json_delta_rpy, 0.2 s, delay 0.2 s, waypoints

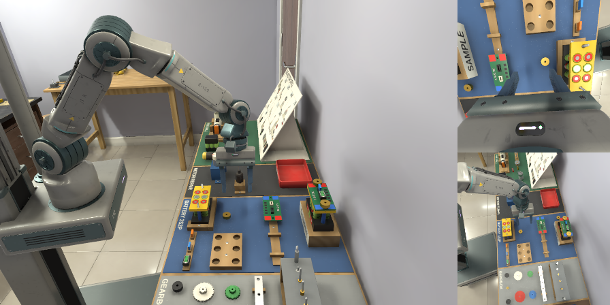R 548 -112 96, -6 -25 -97, -98 21 1, 65. Base. Camera 439 -854 623, 11 87 -48, 99 -16 -6

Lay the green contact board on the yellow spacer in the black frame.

{"arm": {"position": {"x": 88.9, "y": -14.2, "z": 0.0}, "rotation": {"roll": 12.4, "pitch": -3.0, "yaw": -0.4}}, "base": {"forward": -0.1, "left": 0.0, "turn_left": 0.0}}
